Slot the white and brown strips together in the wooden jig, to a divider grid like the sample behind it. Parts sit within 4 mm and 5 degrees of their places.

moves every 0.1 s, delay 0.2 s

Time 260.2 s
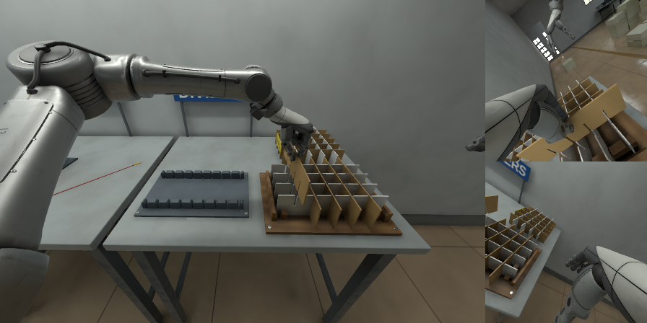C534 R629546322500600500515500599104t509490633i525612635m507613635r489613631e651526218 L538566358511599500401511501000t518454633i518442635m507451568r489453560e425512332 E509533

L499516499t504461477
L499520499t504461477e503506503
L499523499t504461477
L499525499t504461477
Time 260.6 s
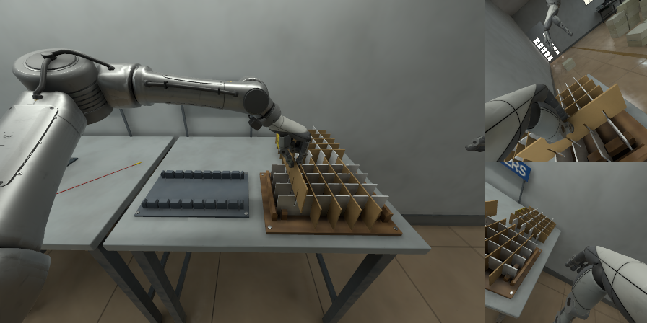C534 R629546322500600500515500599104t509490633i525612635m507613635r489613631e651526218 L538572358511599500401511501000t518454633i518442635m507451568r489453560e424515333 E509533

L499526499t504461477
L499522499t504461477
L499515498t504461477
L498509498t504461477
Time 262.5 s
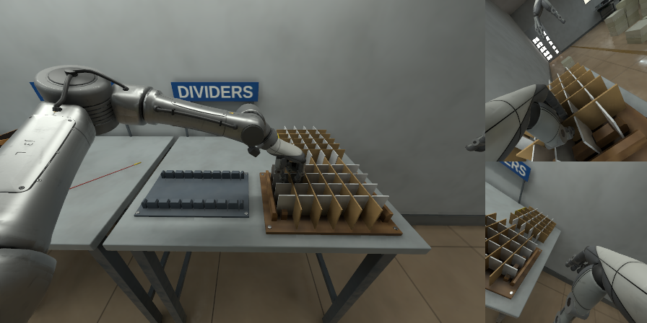C534 R629546322500600500515500599104t509490633i525612635m507613635r489613631e651526218 L537588358511599500401511501003t517462633i517435635m507451570r489455563e425521335 E509533

L499486499m500499504r500501505
L499474499t499505500i500496500m500500502r500501504e501488496
L499463499t499509500i500492500m499500502
L497456494t498511500i500489500
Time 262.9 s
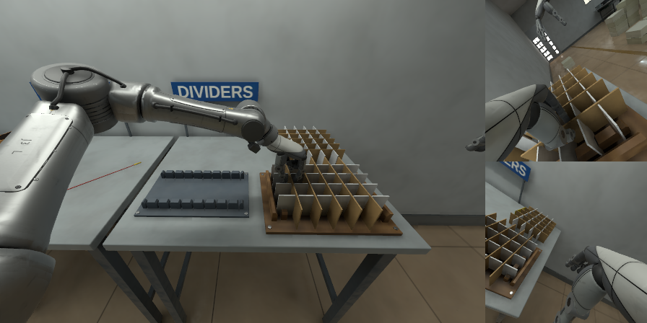C534 R629546322500600500515500599104t509490633i525612635m507613635r489613631e651526218 L538584358511599500401511501005t516465634i517434636m507452577r489456570e424520335 E509533

L492454488t498510500i499489500m500500502
L488457482e488479488
L484465476e485479486
L485475476i500499500
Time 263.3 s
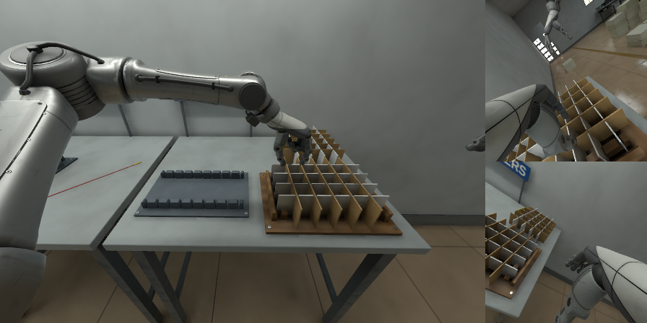C534 R628546322500600500515500599104t509490633i525612635m507613635r489613631e651526218 L536565355512599500401512501023t514477634i516422636m507453580r489456571e422512331 E509533

L488484481
L493491489
hold
L499499499
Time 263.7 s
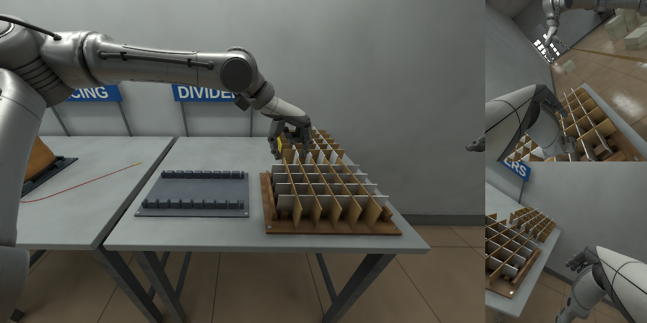C534 R629546322500600500515500599104t509490633i525612635m507613635r489613631e652526218 L530556346512599501401512501026t514479634i516420636m507453580r489456571e415505325 E509533

hold
hold
hold
hold
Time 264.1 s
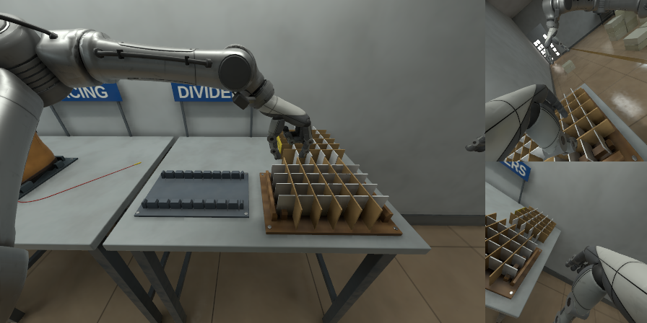C534 R629546322500600500515500599104t509490633i525612635m507613635r489613631e651526218 L530556345511599500401511501026t514479634i516420636m507453580r489456571e415504325 E509533

hold
hold
hold
hold
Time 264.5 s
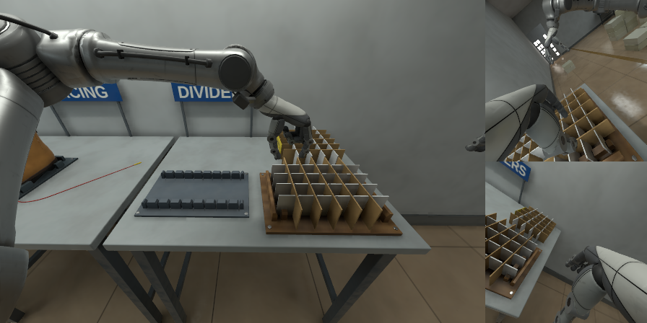C534 R629546322500600500515500599104t509490633i525612635m507613635r489613631e651526218 L530556346511599500401511501026t514479634i516420636m507453580r489456571e415504325 E509533

hold
hold
hold
hold
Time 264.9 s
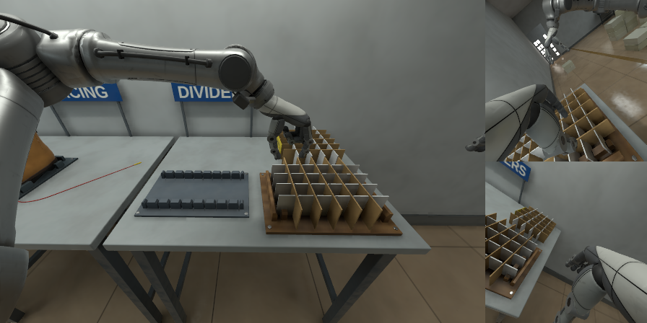C534 R629546322500600500515500599104t509490633i525612635m507613635r489613631e651526218 L530556346511599500401511501026t514479634i516420636m507453580r489456571e415504325 E509533

done
